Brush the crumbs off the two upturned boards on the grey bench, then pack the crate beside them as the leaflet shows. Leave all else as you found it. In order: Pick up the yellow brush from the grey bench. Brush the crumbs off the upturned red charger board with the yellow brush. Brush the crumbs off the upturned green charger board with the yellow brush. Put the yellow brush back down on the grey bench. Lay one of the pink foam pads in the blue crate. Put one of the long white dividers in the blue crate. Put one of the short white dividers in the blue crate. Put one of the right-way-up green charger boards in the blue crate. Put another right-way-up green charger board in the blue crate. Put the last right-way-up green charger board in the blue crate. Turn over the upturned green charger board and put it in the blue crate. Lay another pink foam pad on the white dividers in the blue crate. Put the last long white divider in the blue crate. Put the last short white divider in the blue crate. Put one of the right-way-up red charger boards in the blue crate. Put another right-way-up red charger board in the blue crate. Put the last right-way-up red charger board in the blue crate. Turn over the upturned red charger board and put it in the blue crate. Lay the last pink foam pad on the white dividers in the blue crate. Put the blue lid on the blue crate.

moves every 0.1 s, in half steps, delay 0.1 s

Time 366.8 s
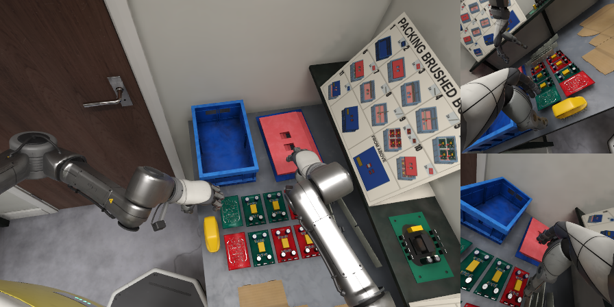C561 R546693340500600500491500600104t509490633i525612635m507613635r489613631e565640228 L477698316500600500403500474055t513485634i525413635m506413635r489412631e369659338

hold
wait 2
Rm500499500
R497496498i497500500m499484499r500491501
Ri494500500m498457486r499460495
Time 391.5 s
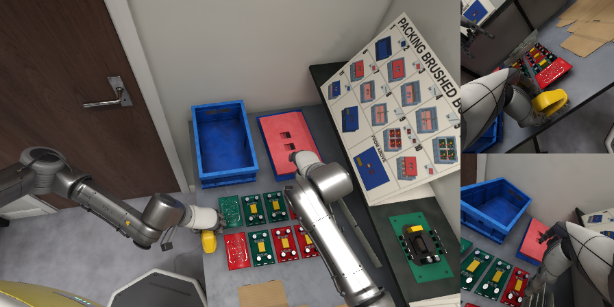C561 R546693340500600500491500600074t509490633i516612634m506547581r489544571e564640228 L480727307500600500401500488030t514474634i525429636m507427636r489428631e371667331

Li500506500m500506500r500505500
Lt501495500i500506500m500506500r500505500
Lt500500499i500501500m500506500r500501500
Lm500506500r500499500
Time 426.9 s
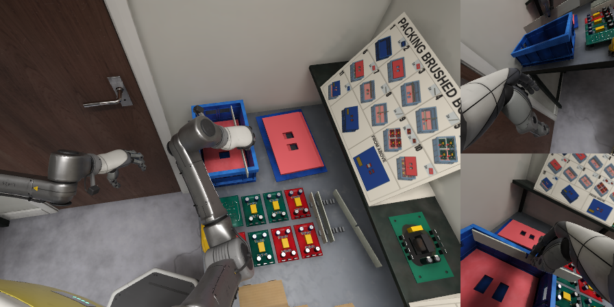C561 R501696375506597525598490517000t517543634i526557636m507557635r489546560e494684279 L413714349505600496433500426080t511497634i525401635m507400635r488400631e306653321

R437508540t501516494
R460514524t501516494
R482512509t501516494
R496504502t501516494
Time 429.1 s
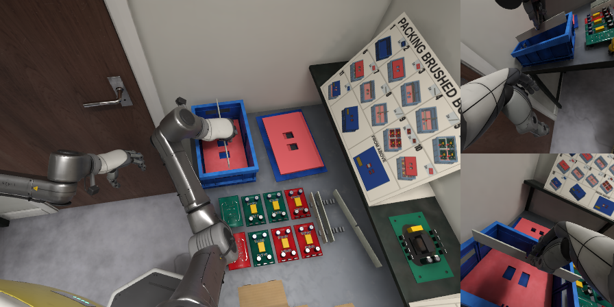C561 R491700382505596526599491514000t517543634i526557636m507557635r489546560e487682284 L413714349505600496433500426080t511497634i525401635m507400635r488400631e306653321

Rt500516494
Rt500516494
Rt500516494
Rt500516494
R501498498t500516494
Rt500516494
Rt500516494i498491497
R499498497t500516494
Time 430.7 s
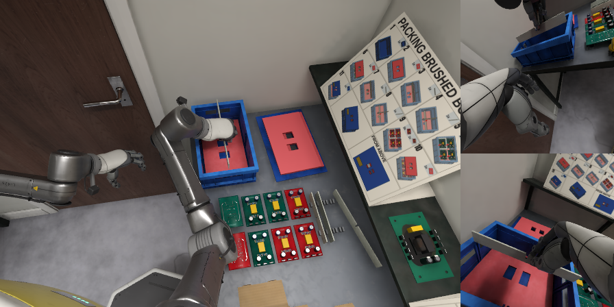C561 R491700382505596526599492513000t517543634i526557636m507557635r489546560e486682285 L413714349505600496433500426080t511497634i525401635m507400635r488400631e306653322

R502510497t500516494
R501514498t500516494
R501514498t500516494
R499514497t500516494
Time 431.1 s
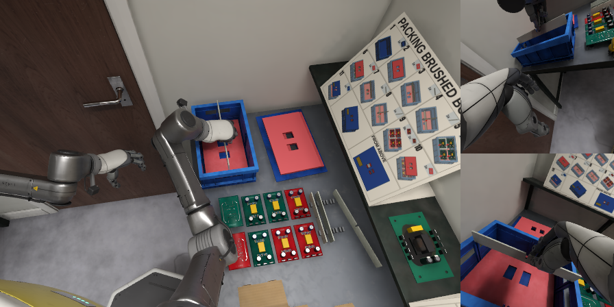C561 R491702382505596527599491513000t517543634i526557636m507557635r489546560e486682283 L413714349505600496433500426080t511497634i525401635m507400635r488400631e306653322

R501514496t500516494
R502508497t500516494
R502504497t500516494
Rt500516494
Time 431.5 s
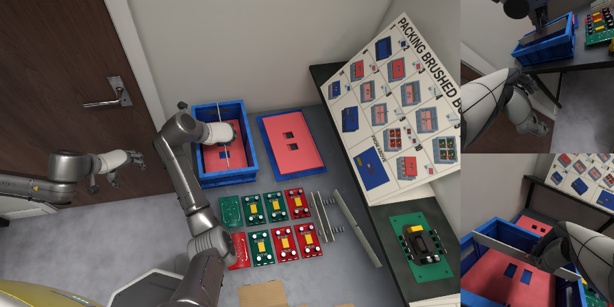C561 R491705382505596527599491513000t517543634i526557636m507557635r489546560e486683283 L413714349505600496433500426080t511497634i525401635m507400635r488400631e306653322

Rt500516494
Rt500516494
Rt500516494
R501500498t500516494
R501516498t500516494
R501534498t500516494i497490496
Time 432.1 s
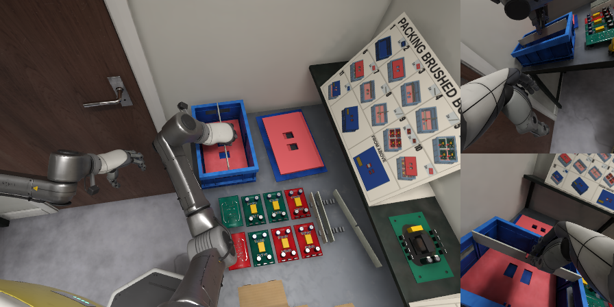C561 R491707382505596527599491513000t517543634i526557636m507557635r489546560e486683282 L413714349505600496433500426080t511497634i525401635m507400635r488400631e306653322

R502548497t500516494
R502550497t500516494
R501546496502500501500t500516494i498490496
R501540496t500516494
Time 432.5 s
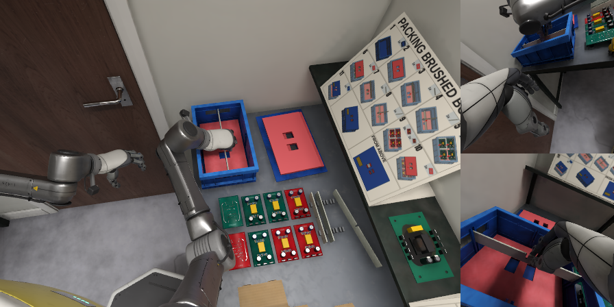C561 R491717382505596527599492513000t517543634i525557636m507557635r489546560e485685280 L413714349505600496433500426080t511497634i525401635m507400635r488400631e306653322

R502536497t500516494m499494497e504500498
R501530498t500513495i498492497m499495498
R501522498t500505498i499497499m500498499
R501514498t500499500i500501500m501500500
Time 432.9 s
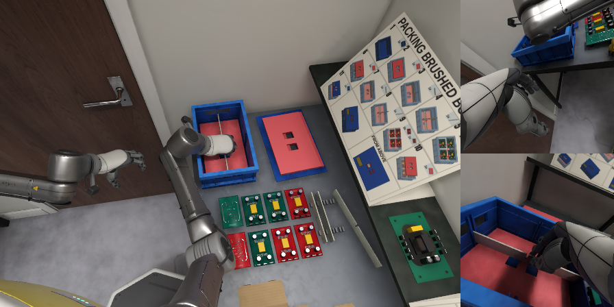C561 R491724382505596527599492513000t517542634i526557636m507557635r489546560e485685279 L413714349505600496433500426080t511497634i525401635m507400635r488400631e306653321

R501504498m500501500
Ri500501500m500501500
Rt500500499i500501500m500501500
Rt500498500i499503500m500503500
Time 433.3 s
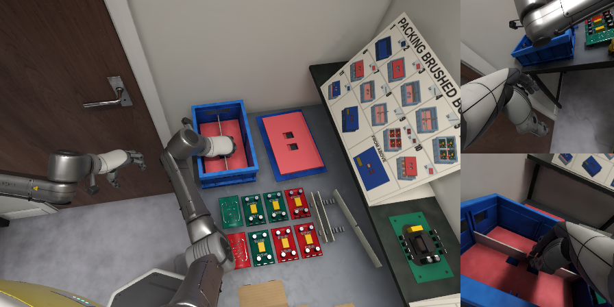C561 R491725382505596528599492513002t517541634i526558636m507559635r489546560e485685279 L413714349505600496433500426080t511497634i525401635m507400635r488400631e306653321

Rt499494500i499507500m500506500r500499503
Rr500499506
R502478497t500497500r500499506
R502452497i501501499r500499506
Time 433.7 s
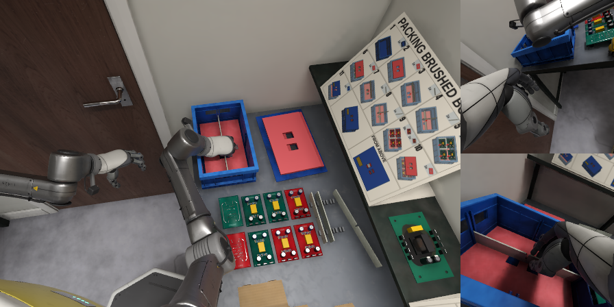C561 R491723382505596528599492513013t516535634i525565636m507565635r489545565e485685279 L413714349505600496433500426080t511497634i525401635m507400635r488400631e306653321

R501424498497500501500t500501500r500499505
R502404497496500499500r500499504e506480531
R521404487493500500500e519482525
R548420472491500499500e534490511
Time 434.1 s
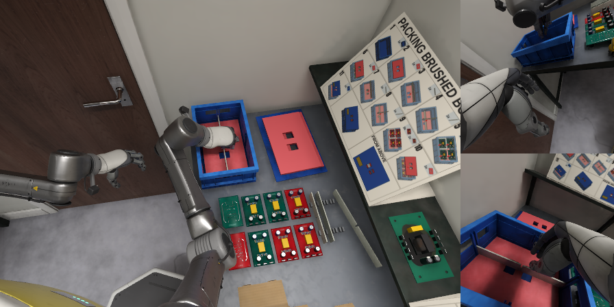C561 R492708381504596526599492513013t516536634i526565635m507565635r489544570e486684281 L413714349505600496433500426080t511497634i525401635m507400635r488400631e306652321

R573450455491500499500e547500488
R587480445491500499500e554508469
R596496439491500499500e559512458
R594498438492500497500e559510455
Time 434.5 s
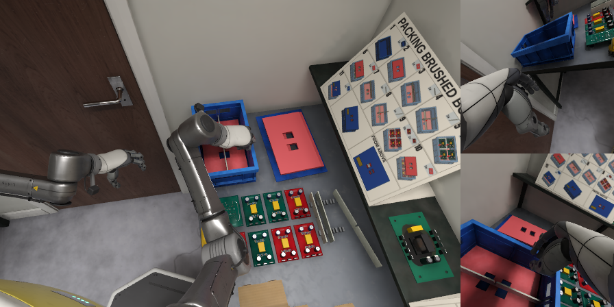C561 R509700370505598519599493514012t516536634i526565635m507565635r489544571e498684276 L413714349505600496433500426080t511497634i525401635m507400635r488400631e306653321

R595498441492500497500e557506454
R595502441493500500500e556504453
R592510441493500500500e553504449
R592516441494500498500e550502447
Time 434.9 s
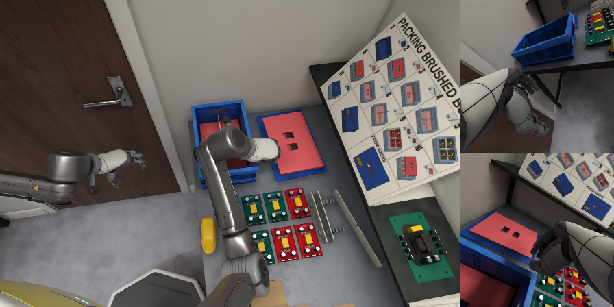C561 R526700359505599515599493515012t516536634i526565635m507565635r489544571e507686268 L413714349505600496433500426080t511497634i525401635m507400635r488400631e306653321

R589526442494500498500e547500445
R587536442494500498500e542500444
R586540444492500497500e539498445
R584542446492500497500e537496448
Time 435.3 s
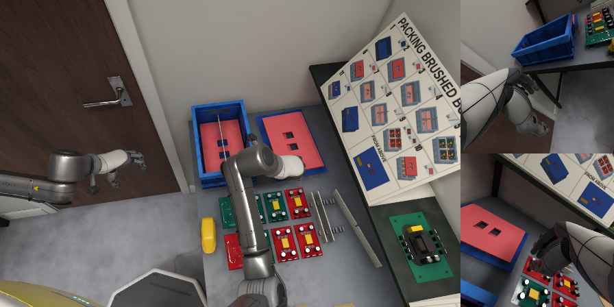C561 R545706347506599510599493515012t516536634i526565635m507565635r489544571e517686256 L413714349505600496433500426080t511497634i525401635m507400635r488400631e306653321

R583544447494500498500e534494448
R584544446496500499500e532492449
R583542445494500498500e531490453
R582542446494500498500e531488458
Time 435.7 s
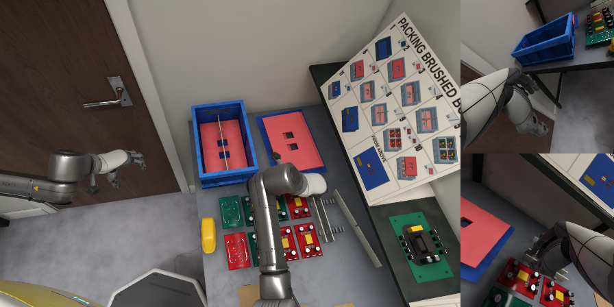C561 R565717334507600504598493516012t516536634i526565635m507565635r489544571e526685241 L413714349505600496433500426080t511497634i525401635m507400635r488400631e306653322

R569536455496500499500
R552526465496500499500
R529516478
R514504490
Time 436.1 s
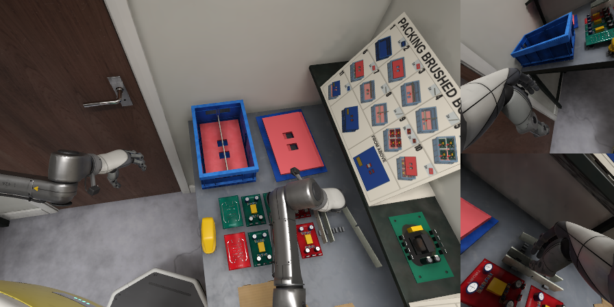C561 R576724327506600501598494516012t516536634i526565635m507565635r489544571e529683235 L413714349504600496433500426080t511497634i525401635m507400635r488400631e306653322

hold
R499498497
hold
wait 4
R496498499
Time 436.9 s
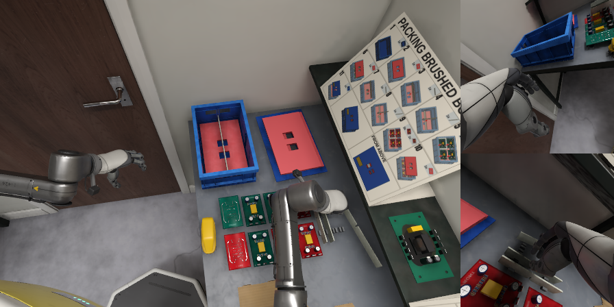C561 R577724327507600501598493516012t516536634i526565635m507565635r489544571e530683235 L413714349504600496433500426080t511497634i525401635m507400635r488400631e306653322

hold
hold
hold
R500508500
R502520501
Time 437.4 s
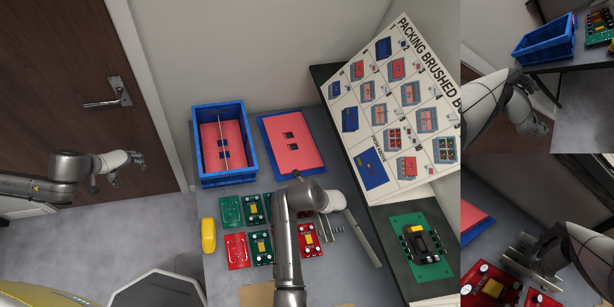C561 R577724327507600501598493516012t516536634i526565635m507565635r489544571e529683235 L413714349504600496433500426080t511497634i525401635m507400635r488400631e306653322

R502524501
R500520500t500501500m500498500
R498516499t501504500i500496500m500495500
R497512498m500495500
